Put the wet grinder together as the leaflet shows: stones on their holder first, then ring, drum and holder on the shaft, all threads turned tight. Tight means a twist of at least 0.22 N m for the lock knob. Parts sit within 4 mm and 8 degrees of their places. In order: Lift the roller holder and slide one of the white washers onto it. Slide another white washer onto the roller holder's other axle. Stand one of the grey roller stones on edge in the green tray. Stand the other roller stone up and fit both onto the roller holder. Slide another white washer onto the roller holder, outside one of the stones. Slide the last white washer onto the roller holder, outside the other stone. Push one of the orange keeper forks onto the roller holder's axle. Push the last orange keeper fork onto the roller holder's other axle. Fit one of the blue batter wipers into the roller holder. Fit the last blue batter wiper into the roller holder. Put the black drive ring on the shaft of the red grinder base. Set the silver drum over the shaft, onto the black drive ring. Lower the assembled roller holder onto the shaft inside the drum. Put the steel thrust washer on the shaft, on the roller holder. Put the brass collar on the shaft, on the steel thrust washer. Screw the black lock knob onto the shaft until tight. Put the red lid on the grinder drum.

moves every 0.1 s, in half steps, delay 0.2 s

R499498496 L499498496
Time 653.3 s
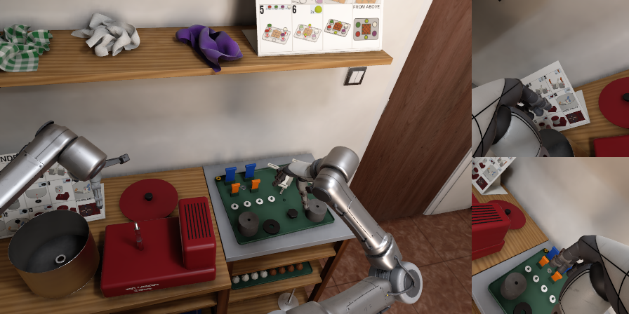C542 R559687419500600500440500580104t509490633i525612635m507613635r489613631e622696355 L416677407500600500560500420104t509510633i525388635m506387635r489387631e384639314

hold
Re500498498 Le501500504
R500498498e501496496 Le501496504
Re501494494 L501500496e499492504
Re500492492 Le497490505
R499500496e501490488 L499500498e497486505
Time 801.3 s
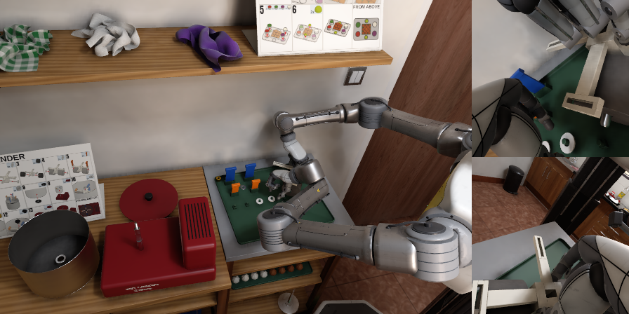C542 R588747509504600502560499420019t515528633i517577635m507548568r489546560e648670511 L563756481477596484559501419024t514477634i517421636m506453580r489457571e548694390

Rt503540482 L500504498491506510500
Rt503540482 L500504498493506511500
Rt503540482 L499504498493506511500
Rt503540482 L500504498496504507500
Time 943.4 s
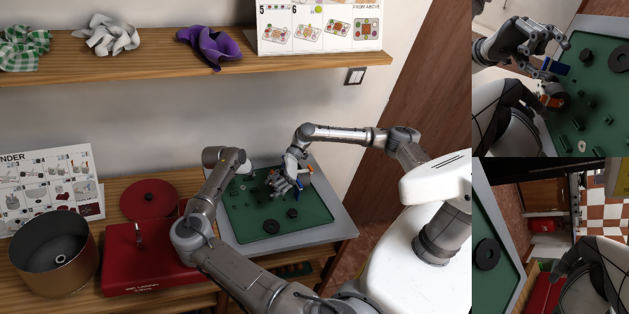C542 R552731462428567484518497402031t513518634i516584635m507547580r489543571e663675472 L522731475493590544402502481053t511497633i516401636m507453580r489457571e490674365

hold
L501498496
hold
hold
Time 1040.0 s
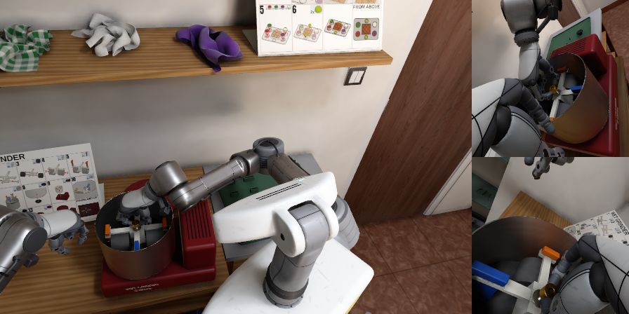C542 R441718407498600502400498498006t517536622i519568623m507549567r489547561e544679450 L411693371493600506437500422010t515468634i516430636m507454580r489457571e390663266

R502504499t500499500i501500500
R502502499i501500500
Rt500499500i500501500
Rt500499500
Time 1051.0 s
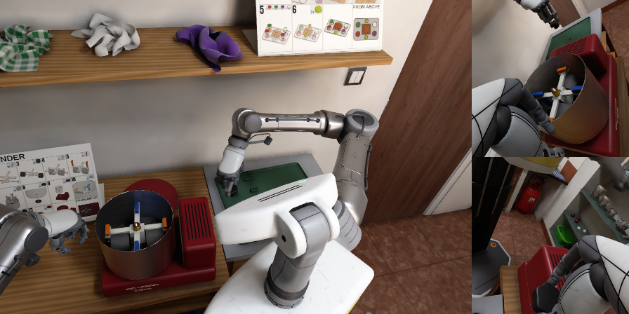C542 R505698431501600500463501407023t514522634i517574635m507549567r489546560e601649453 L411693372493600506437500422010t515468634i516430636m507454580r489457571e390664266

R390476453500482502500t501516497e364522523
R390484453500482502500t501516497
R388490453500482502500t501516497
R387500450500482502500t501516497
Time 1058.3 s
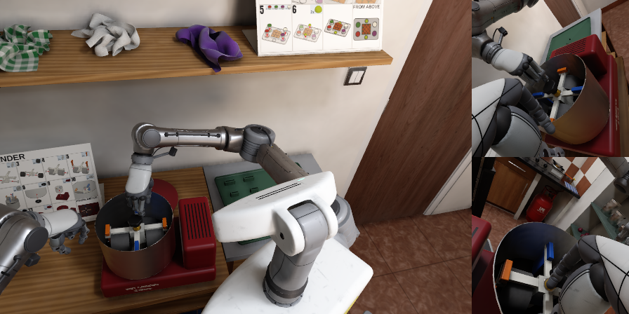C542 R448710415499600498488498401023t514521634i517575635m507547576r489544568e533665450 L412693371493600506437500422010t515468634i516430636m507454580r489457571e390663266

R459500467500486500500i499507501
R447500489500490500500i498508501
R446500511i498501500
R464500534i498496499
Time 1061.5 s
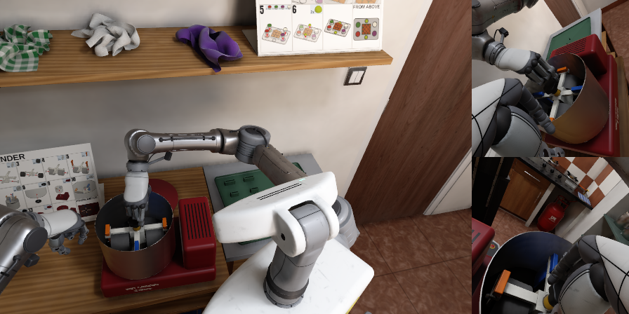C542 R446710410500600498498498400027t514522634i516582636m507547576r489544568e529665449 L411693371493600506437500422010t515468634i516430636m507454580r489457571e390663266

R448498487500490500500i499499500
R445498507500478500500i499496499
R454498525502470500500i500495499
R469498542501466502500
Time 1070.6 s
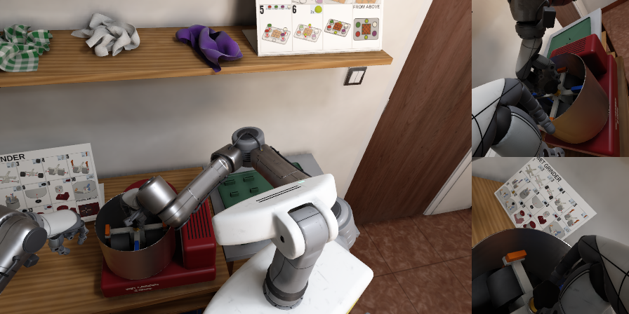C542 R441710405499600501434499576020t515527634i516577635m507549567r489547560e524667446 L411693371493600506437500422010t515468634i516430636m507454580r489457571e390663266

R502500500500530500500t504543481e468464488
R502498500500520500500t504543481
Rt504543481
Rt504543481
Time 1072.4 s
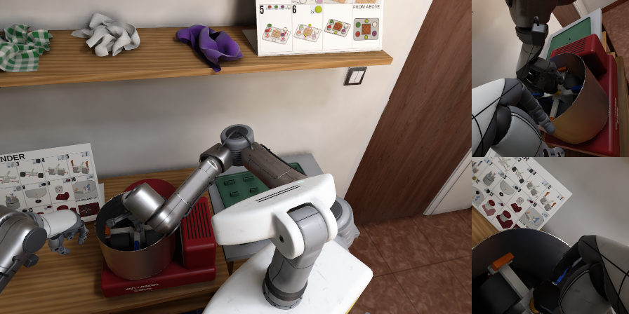C542 R441711405500600502451498587035t513516633i516587635m507547576r489545566e518662444 L411693371493600506437500422010t515468634i516430636m507454580r489457571e390663266

R504498501500444500500i500497500r500499503e546480528
R505498503498432500500i500498500
R506498501498428501500
R504498501498428501500
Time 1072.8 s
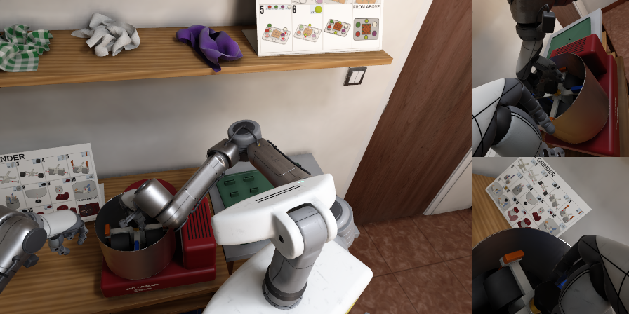C542 R441711405500600502423499563032t513518634i516584635m507547580r489544571e527659449 L411693371493600506437500422010t515468634i516430636m507454580r489457571e390663266

R504498501498426501500e556482523
R504498501498426501500
R504496501498426501500
R504498501498426501500e526456511
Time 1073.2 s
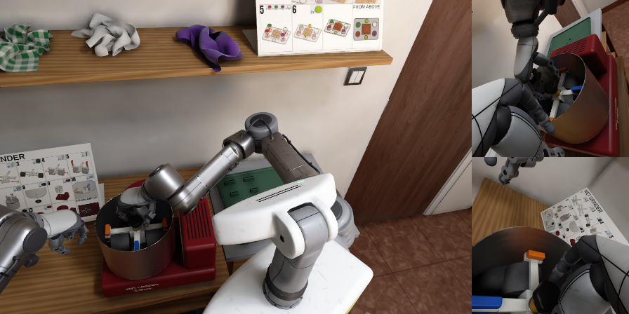C542 R441711405500600501400500508032t513518634i516584635m507547580r489544571e539655454 L411693371493600506437500422010t515468634i516430636m507454580r489457571e390663266

R504498501498426501500
R504496501498428501500
R502496500498428501500
R501496502498428500500
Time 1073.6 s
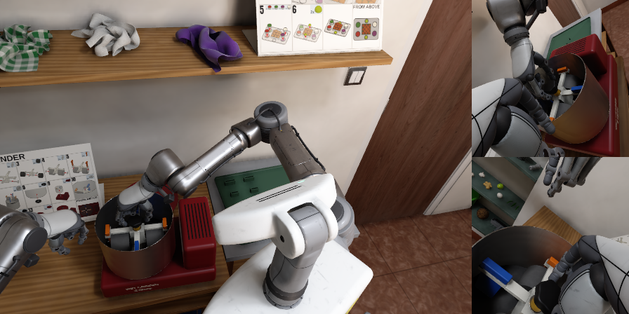C542 R441711406499600501408500461032t513518634i516584635m507547580r489544571e542644455 L411693371493600506437500422010t515468634i516430636m507454580r489457571e390663266

R500494500498428500500
R502494499498426500500
R503496497498430500500
R503496497498440500500
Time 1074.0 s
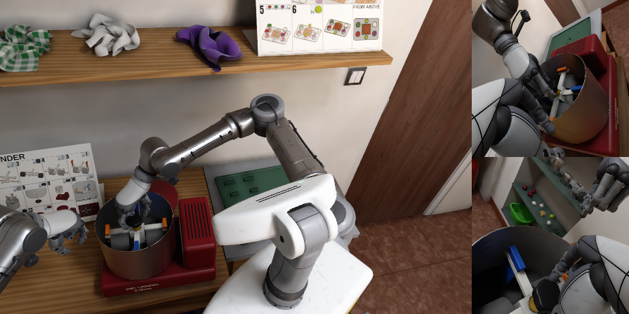C542 R441711406499600500446499416032t513518634i516584635m507547580r489544571e536642453 L411693371493600506437500422010t515468634i516430636m507454580r489457571e390663266

R503496497498460500500t500503500i500496500
R505498497498482500500t501504500i500495500
R504498499i500495500
Rt501504500i500495500
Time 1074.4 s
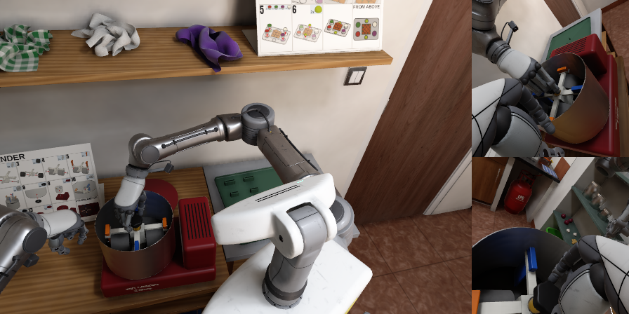C542 R441711406499600499468498405027t514520634i516580635m507547580r489544571e531647451 L411693371493600506437500422010t515468634i516430636m507454580r489457571e390663266

Rt501504500i500495500
Ri500498500
Rt500510498i501489498
Rt502527492i504473491m500500497r500500497
Rt505542483i507459482
Rt505543482i507457480m500500496r500500497
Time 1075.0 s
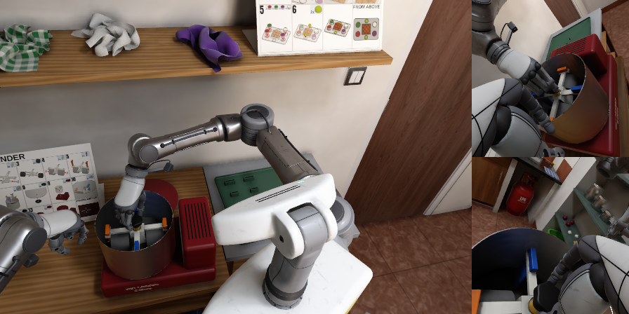C542 R441711406499600499468498405021t514524634i516576635m507547579r489544570e531647451 L411693371493600506437500422010t515468634i516430636m507454580r489457571e390663266

Rt505544482i507457480m500500497r500500497
Rt505543482m500500497r500500497
Rt505542482m500500497r500500497
Rt503535487i505463485m500500497r500501497
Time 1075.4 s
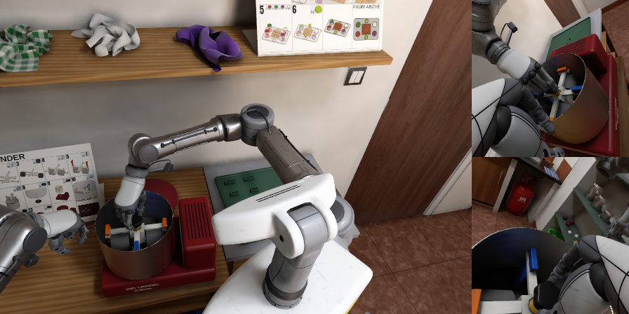C542 R441711406499600499468498405020t515526634i517576635m507547575r489544566e531647451 L411693371493600506437500422010t515468634i516430636m507454580r489457571e390663266

Rt502527492i503471491m500500497r500501497
R502498499500508500500t501519495i502478494m500500497r500501497
R502498499500520500500t501520495m500500497r500501497
R504500499500530500500t501521494m500500497
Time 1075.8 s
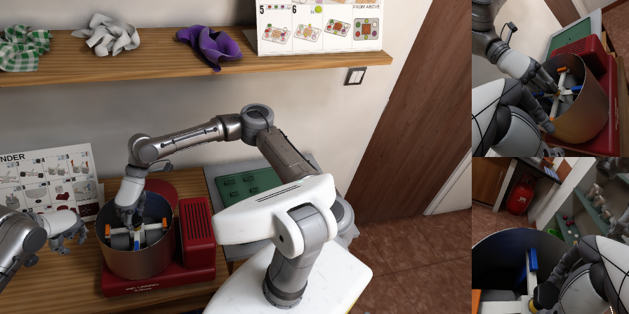C542 R441711406499600499466498406021t514525634i516576635m507547571r489545562e531647451 L411693371493600506437500422010t515468634i516430636m507454580r489457571e390663266

R504500499500536500500t501523494i503477494m500501498r500501499e521480507
R504500499500538500500t502526493i504474492r500501499
R504498499500538500500t503530491i505470490m500501499
R504500501500538500500t503535488i505466487
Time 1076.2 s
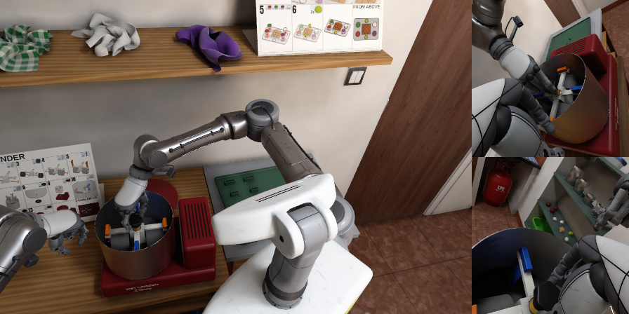C542 R441711406499600499441499419021t514524634i517575635m507548568r489546560e536643453 L411693371493600506437500422010t515468634i516430636m507454580r489457571e390663266

R504500499502540500500t504539485i505462484
R507500498502540500500t505543482i502458480
R509500496500538502500t506544481i498458479
R504500499500536502500t506544481
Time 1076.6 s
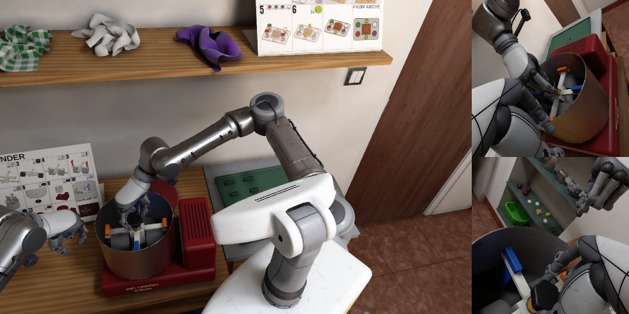C542 R441711406499600500422499437020t514525634i520575635m507548567r489546560e539638454 L411693371493600506437500422010t515468634i516430636m507454580r489457571e390663266

R502500500500532500500t506543482
R502500500500520500500t505539485i507460483
Rt504534488i506464486
Rt503529490i505468489m500501500
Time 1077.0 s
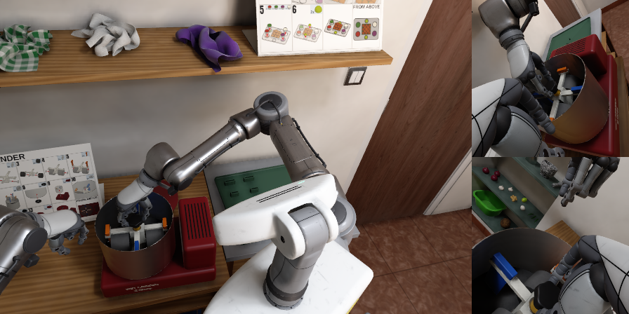C542 R441711405499600499410499456020t515526634i516576635m507548567r489546560e541639454 L411693371493600506437500422010t515468634i516430636m507454580r489457571e390664266

Rt504534488i505464487
Rt505537486i506462484
R502500499500510500500t505539485i505460483
R505500497500520500500t506543482i502457479
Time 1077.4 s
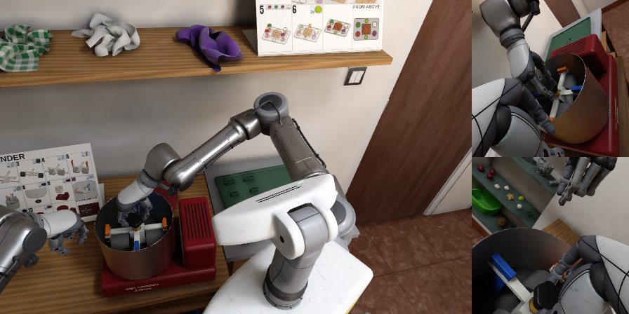C542 R441711406499600499410499456021t514525634i520575635m507549567r489546560e542639454 L411693371493600506437500422010t515468634i516430636m507454580r489457571e390663266

R504500499502530500500t506544482
R502500500502536500500t506543482
R502500500500538500500t506543482
R502500500500538500500t506543482
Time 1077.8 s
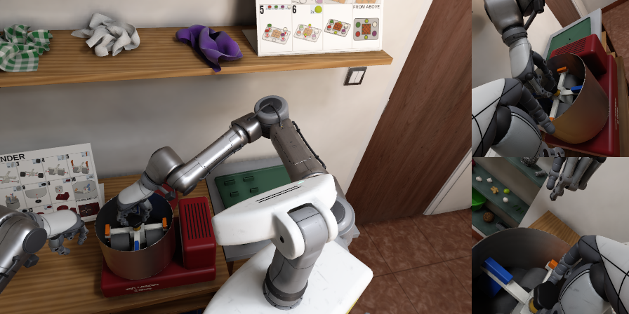C542 R441711405499600500402499478021t514526634i517576635m507549567r489546560e542644455 L411693371493600506437500422010t515468634i516430636m507454580r489457571e390663266

R502500499500538500500t506543482
R502500499500538500500t506543482
R502500499500538500500t506543482
R502500499502538500500t506543482e475514492
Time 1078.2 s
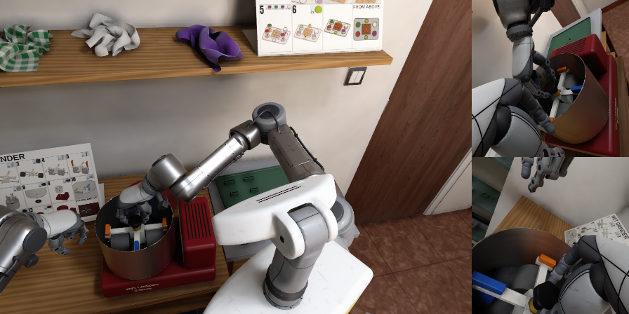C542 R441711405499600500400499507021t514526634i517576635m507549567r489546560e541650455 L411693371493600506437500422010t515468634i516430636m507454580r489457571e390664266

R502500499502536500500t506543482
R502500499500532500500t506543482
R502500499500520500500t507543482
Rt507543482
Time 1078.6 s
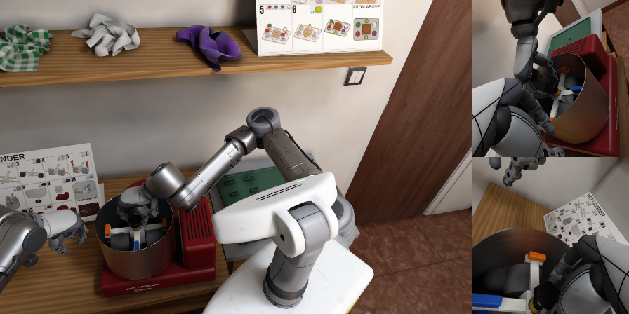C542 R441711405498600500404498529021t514526634i517576635m507549567r489546560e537652453 L411693371493600506437500422010t515468634i516430636m507454580r489457571e390663266

Rt507543482
Rt507543482
Rt507543482
R502500500500510500500t507543482
R502500500500520500500t507543482
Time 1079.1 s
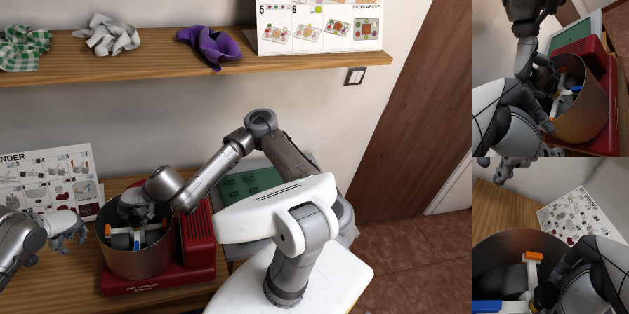C542 R441711405499600501405498532021t514526634i517576635m507549567r489546560e536653453 L411693371493600506437500422010t515468634i516430636m507454580r489457571e390663266

R502500499500530500500t507543482
R502500499500536500500t507543482e470504488
R502500499502538499500t507543482
R502500499502538499500t507543482
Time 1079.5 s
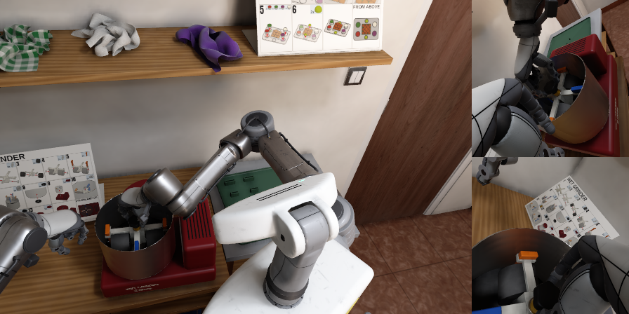C542 R441711405499600500414499550021t514525634i517576635m507549567r489546560e532654451 L411693371493600506437500422010t515468634i516430636m507454580r489457571e390663266

R502500499500538500500t507543482
R502500499500540500500t507543482
R502500499500540500500t507543482
R502500499500540498500t507543482e460504477
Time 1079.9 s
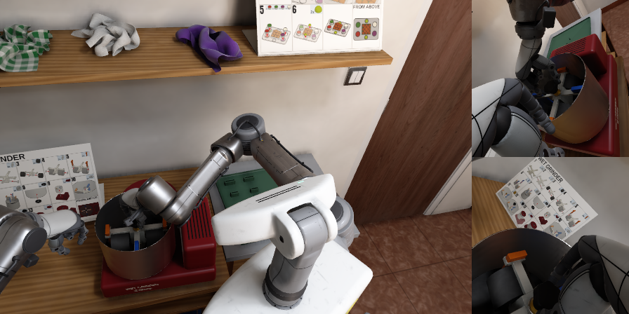C542 R441711406499600501434499575021t514526634i517576635m507549567r489546560e524656448 L411693371493600506437500422010t515468634i516430636m507454580r489457571e390663266

R502500499500536498500t507543482e464486480
R502500499502530500500t507543482e469472484
R502500499502520500500t507543482
Rt507543482
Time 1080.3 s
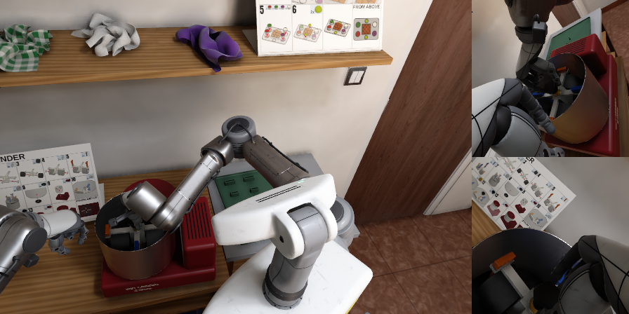C542 R441711406499600502454498589021t514526634i517576635m507549567r489546560e518653444 L411693371493600506437500422010t515468634i516430636m507454580r489457571e390664266

Rt507543482
Rt507543482
Rt506539485i506460483
R502500499500502500500t502519495i502481495
Rt500499500i501500500
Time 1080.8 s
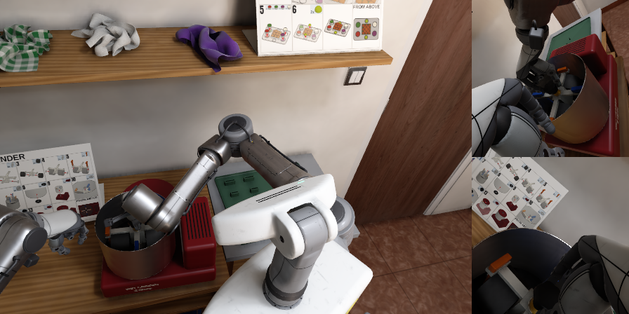C542 R441711406500600502456498590021t515526634i517576635m507549567r489546560e516653443 L411693371493600506437500422010t515468634i516430636m507454580r489457571e390664266

Ri501501500
hold
Rt500500499i499500500
Rt500499500i500501500
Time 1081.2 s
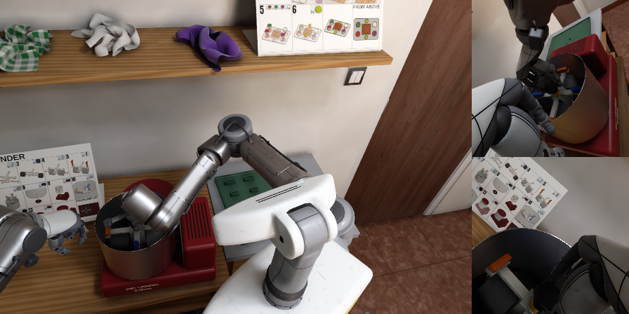C542 R441711405500600502456498590025t514523633i517579635m507549567r489546560e516653443 L411693371493600506437500422010t515468634i516430636m507454580r489457571e390664266

Rt499495500i500505500m500499502r500499502
Rt499492500i500508500m500498507r500499505
Rt499495500m500498508r500498508
R504498501500498500500i499502500m500499508r500498507
R504498501500482500500t500501500i499499500m499500506r500499506
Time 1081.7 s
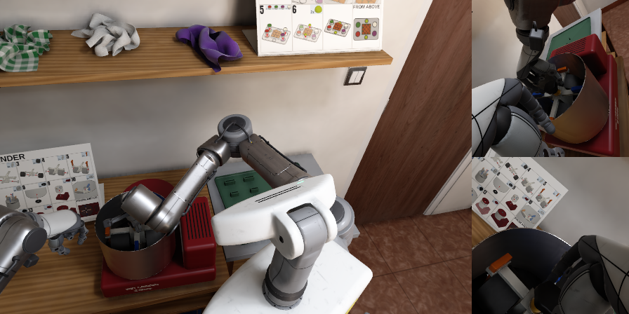C542 R441711405500600502456498590033t513517634i517586635m507547573r489545564e516653443 L411693371493600506437500422010t515468634i516430636m507454580r489457571e390664266

R504498501500462500500i499497500e534488521
R504498501500442500500i500498500m500500502r500500502
R504496501498430500500m500500501r500500501e560486532
R504496501498426501500m500500501
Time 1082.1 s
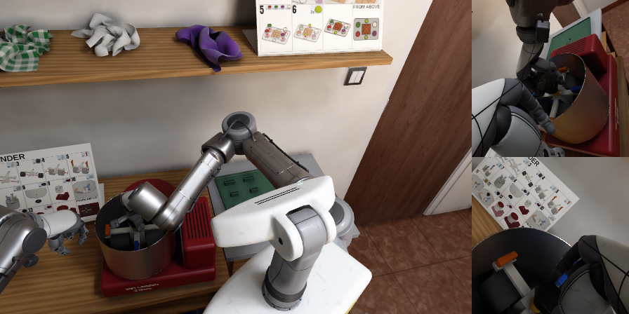C542 R441711406500600502435498576032t513518634i516584635m506547579r489544570e522651447 L411693371493600506437500422010t515468634i516430636m507454580r489457571e390665266

R506500500498424501500
R506502500498424501500e563490527
R504496501498424501500
R502496500498426501500
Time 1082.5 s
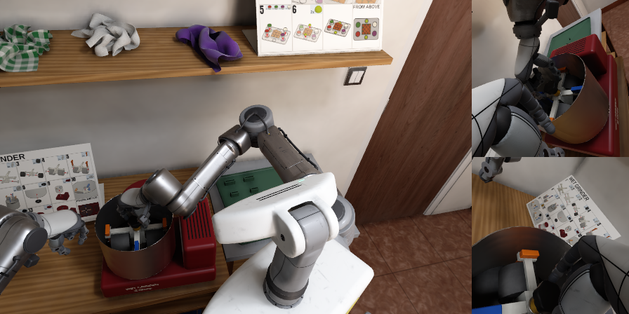C542 R441711405500600502403499523031t513518634i516584635m507547580r489544571e535648453 L411693371493600506437500422010t515468634i516430636m507454580r489457571e390663266

R504498501498426501500e529458507
R504498501498424501500
R504496501498424501500
R503496503498428501500
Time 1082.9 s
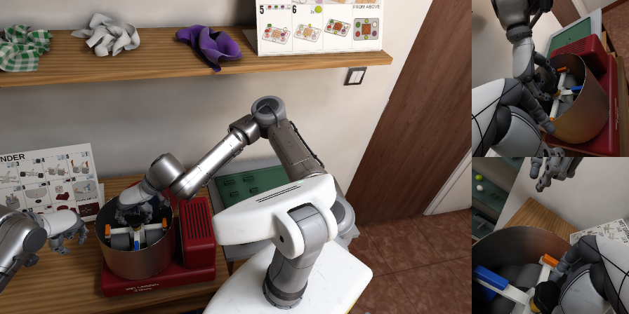C542 R441711405500600501403500475031t513518634i516584635m507547580r489544571e541639454 L411693371493600506437500422010t515468634i516430636m507454580r489457571e390664266

R500496502498432501500e472472487
R500496500498436500500e478532498
R503496497498438500500
R505496497498452500500t500502501i500497500
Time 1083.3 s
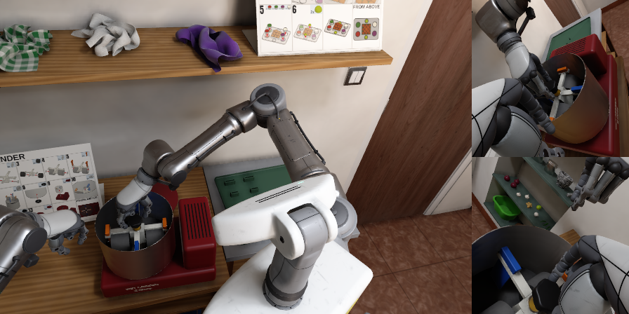C542 R441711406499600500432499427031t513518634i516584635m507547580r489544571e537633452 L411693371493600506437500422010t515468634i516430636m507454580r489457571e390663266

R505496497t501504501i500495500
Ri500495500
Rt501505500i500495500
Rt501505500i500495500
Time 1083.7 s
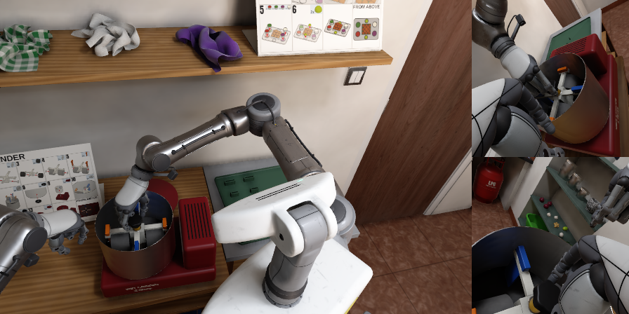C542 R441711406499600499444499417026t514521634i516580635m507547580r489544571e535639452 L411693371493600506437500422010t515468634i516430636m507454580r489457571e390663266

Rt501505500i500495500
R502500500500498500500t501507499i501493499
Rt502524493i503476493m500500497r500500498
Rt504540485i506461484r500500497
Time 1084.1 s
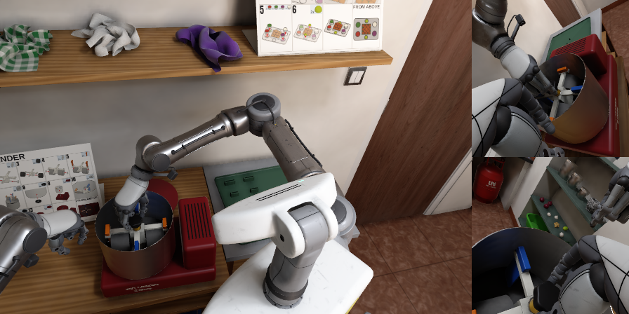C542 R441711406499600499444499417022t514524635i517577636m507547580r489544571e535639452 L411693371493600506437500422010t515468634i516430636m507454580r489457571e390663266

Rt505544481i507457480m500500496r500500497
Rt505545480i507456479m500500497r500500497
Rt505545480m500500497r500500497
R502498499t505544481m500500497r500500497
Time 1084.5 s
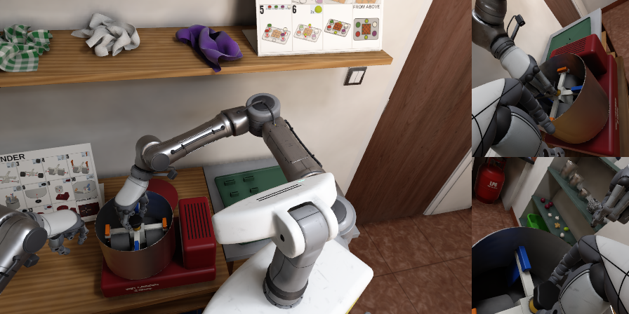C542 R441711406499600499445499417019t515526634i517576635m507547575r489544567e535639452 L411693371493600506437500422010t515468634i516430636m507454580r489457571e390663266

Rt505543481i507455479m500500497r500501497
Rt505543481m500500497r500501497
Rt505543481m500500497r500501497e500512500
R503498497t505544481m500500497r500501497e505538503
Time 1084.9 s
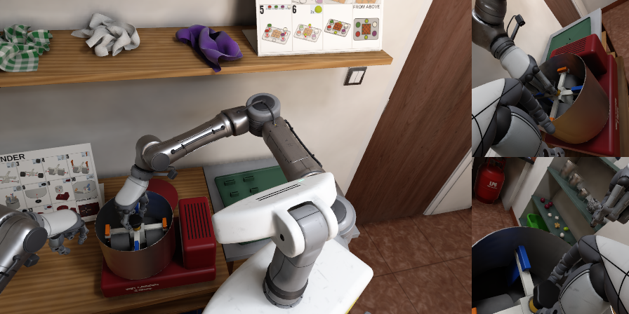C542 R441711406499600499444499417019t515526634i517576635m507547572r489545563e535639452 L411693371493600506437500422010t515468634i516430636m507454580r489457571e390663266

Rt505544481m500501497e505562505
Rt505544481r500501499e505570503 Le500502506
Rt505544481m500501499e504558501
Rt505543481
